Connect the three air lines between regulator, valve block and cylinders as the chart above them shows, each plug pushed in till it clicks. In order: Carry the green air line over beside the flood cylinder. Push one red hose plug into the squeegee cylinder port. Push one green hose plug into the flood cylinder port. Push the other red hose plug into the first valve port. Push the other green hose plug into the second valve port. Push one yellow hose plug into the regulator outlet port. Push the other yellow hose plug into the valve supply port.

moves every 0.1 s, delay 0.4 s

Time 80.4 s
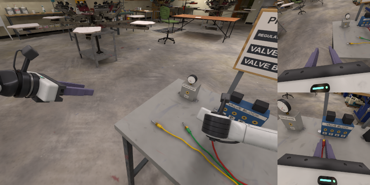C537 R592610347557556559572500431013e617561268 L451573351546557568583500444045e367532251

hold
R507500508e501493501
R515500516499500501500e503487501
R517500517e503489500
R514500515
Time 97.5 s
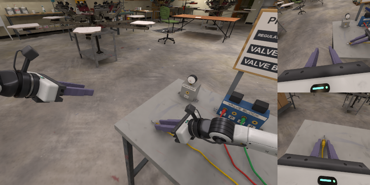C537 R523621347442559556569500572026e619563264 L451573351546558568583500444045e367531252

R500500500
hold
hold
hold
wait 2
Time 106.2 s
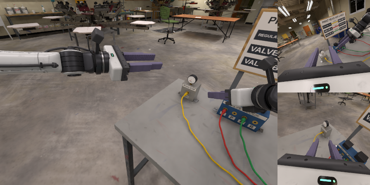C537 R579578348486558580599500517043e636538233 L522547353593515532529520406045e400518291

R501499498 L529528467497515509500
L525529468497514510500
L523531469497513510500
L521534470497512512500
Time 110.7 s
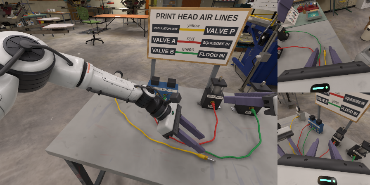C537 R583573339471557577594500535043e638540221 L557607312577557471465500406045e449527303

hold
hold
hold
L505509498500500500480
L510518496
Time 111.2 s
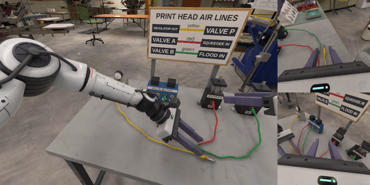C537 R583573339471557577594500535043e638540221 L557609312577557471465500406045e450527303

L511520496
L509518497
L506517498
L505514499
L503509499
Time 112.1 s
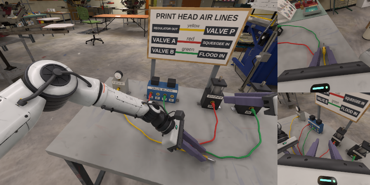C537 R583573339471557577594500535043e638540221 L562621310577557471465500406025e455538304

L500500501500500500475
hold
hold
hold
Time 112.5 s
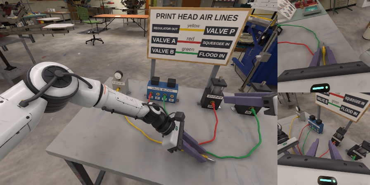C537 R583573339471557577594500535043e638540221 L562621310577557471465500406025e455538304

hold
hold
hold
hold
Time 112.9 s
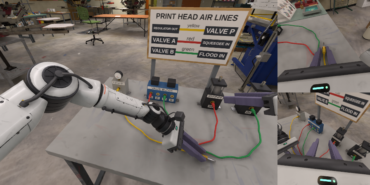C537 R583573339471557577594500535043e638540221 L562621310577557471465500406013e455538304

L497487503500497500500
L493474508500493500500
L489470514500488500500
L487474519500484500500
L486481522500482500500
L487488522500482500500
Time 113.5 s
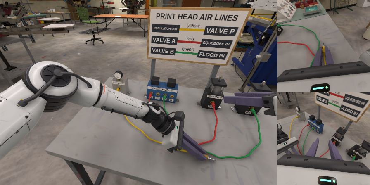C537 R583573339471557577594500535043e638540220 L561617311578557474468500405013e452533304

L487495522500482500500
L486498523500482500500
L486499523500482500500
L486500522500482500500
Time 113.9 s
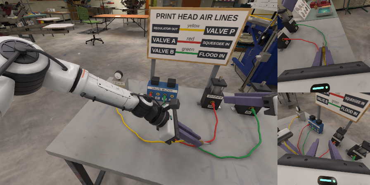C537 R583573339471557577594500535043e638540221 L556608319582557494492500400013e441525304

L486500522500482500500e485512501
L486500522500482500500e486514501
L485501522500482500500e490513501
L485500523500482500500
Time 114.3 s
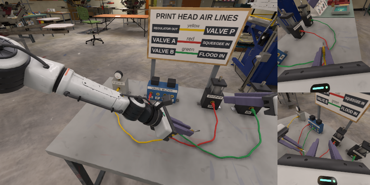C537 R583573339471557577594500535043e638540221 L550607329580558516520500402013e434526304

L484499522500482500500
L483500522500482500500
L484500522501482500500
L484500521501482500500
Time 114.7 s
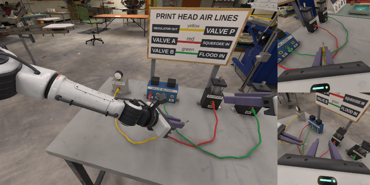C537 R583574339471557577594500535043e638540221 L543607339573558537546500411013e429532304

L484499521500482500500
L484500521500482500500
L484501521500481500500
L484501522500481500500
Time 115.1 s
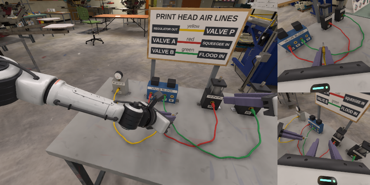C537 R583574339471557577594500535043e638540221 L536607349560557556568500427013e428535304

L484501523500482500500
L484504524500483500500
L488507526501485500500
L493510525501488500500
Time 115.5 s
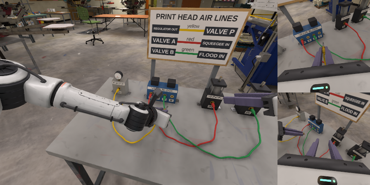C537 R583574339471557577594500535043e638540221 L529607358542557570586500449013e433537305

L497508517500493500500
L500504508
hold
hold
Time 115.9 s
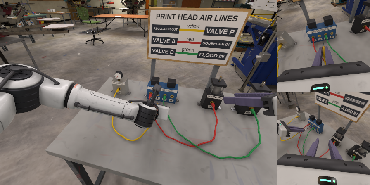C537 R583574339471557577594500535043e638540221 L523609369524557579596500471013e439542305

hold
hold
hold
L503500510
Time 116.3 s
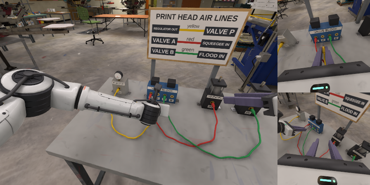C537 R583574339471557577594500535043e638540221 L523611372521557579597500475013e441543305

L505500520499499500500
L506500522
L506500519
L504500516500501500500
L504499513
L503499513
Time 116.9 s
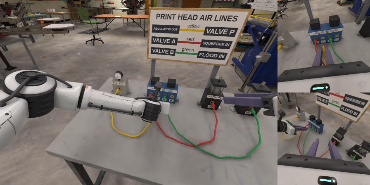C537 R583574339471557577594500535043e638540221 L524611378520558579597500476013e444543305

L503500514
L504500517
L505500520
L505499520
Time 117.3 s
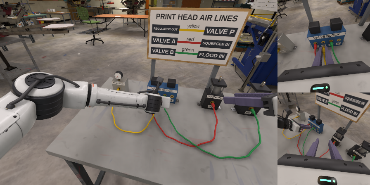C537 R583574339471557577594500535043e638540221 L526611385521558579597500475013e448545305

L505499524
L504499519
L502499512
L501499507
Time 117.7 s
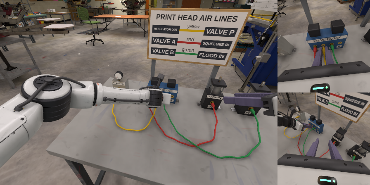C537 R584573339471557577594500535043e638540222 L528612390520560577597500475013e453546305

L499499501
L499499498
L499499497502500500500
L499499496
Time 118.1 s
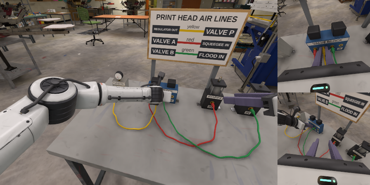C537 R584573339471557577594500535043e638540221 L528612392520560577597500475013e453546305

hold
hold
L499499496500500500515
hold
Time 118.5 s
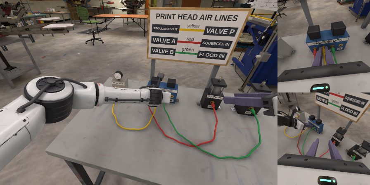C537 R583574339471557577594500535043e638540220 L527611391520558579597500475013e451546304

L499499496
hold
hold
hold
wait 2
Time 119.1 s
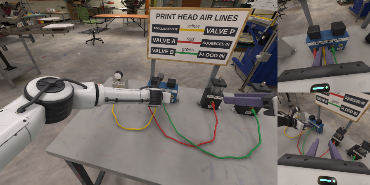C537 R583574339471557577594500535043e638540220 L528612391521558579597500475018e451546304

hold
L498489492
L496478482
L493468474e482471502
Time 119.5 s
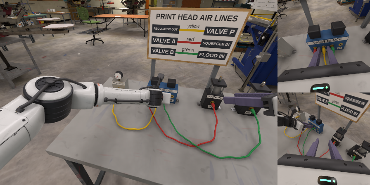C537 R583574339471557577594500535043e638540221 L527611391520558579597500475028e451546304

L492464468500500500516e479468500
L491462464
L490463463499500501530
L490465463
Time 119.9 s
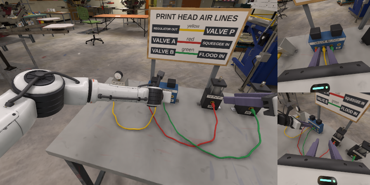C537 R583573339471557577594500535043e638540221 L526602384521558579597500475028e445539305

L491468465499499500507
L493475473
L495484482
L498493491500500501500
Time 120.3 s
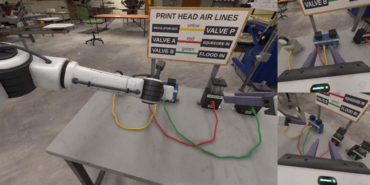C537 R583573339471557577594500535043e638540221 L522586368521558579597500474058e436526304

L499498497
hold
L500500500
hold
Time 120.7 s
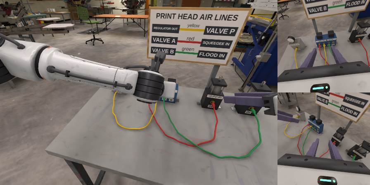C537 R583573339471557577594500535043e638540221 L519578359520558579597500475064e433520302

hold
hold
hold
hold
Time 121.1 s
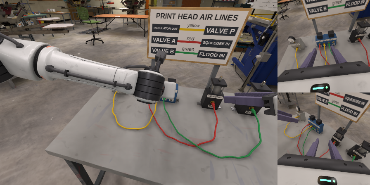C537 R583573339471557577594500535043e638540221 L519578359520558579597500475064e433520302

hold
hold
hold
hold
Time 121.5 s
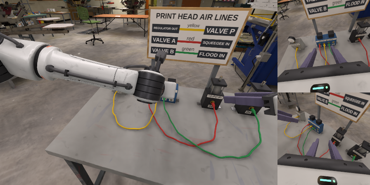C537 R583573339471557577594500535043e638540221 L519578359520558579597500475064e433520302

done
